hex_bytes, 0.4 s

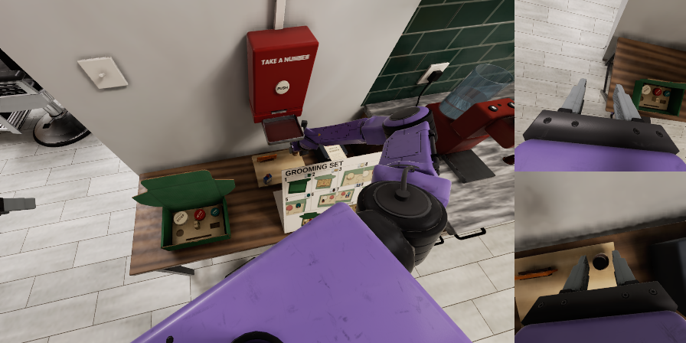R 193 780 581, -9 91 41, 98 0 21, 44. L -603 464 171, -9 91 41, 98 0 21, 50. Base. Head -32 60. Camera 829, 0 86 50, 100 0 0

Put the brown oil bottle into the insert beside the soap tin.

8007FB803800800800FFF800800800800800800774800800800800800
